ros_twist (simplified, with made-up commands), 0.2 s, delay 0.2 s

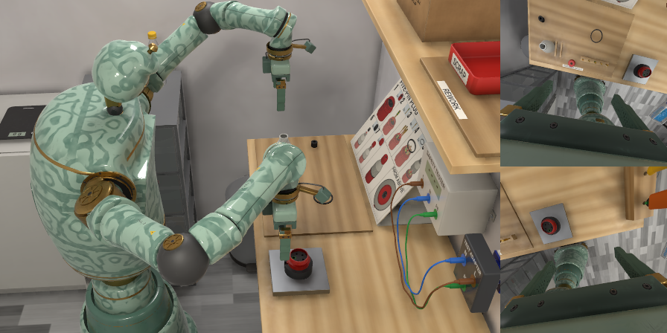R 460 -269 288, 0 0 -100, 0 -100 0, 110. L 490 190 370, 0 0 -100, 0 -100 0, 110. Base. Camera 365 -1174 1216, 2 78 -63, 100 -4 -2

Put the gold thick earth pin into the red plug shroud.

right_twist: {linear: {x: 0.000, y: 0.000, z: 0.000}, angular: {x: 0.00, y: 0.00, z: 0.00}}
right_gripper: {position: 0.110}
left_twist: {linear: {x: 0.000, y: 0.000, z: 0.000}, angular: {x: 0.00, y: 0.00, z: 0.00}}
left_gripper: {position: 0.110}
cmd_vel: {linear: {x: 0.097, y: -0.049}, angular: {z: -0.11}}
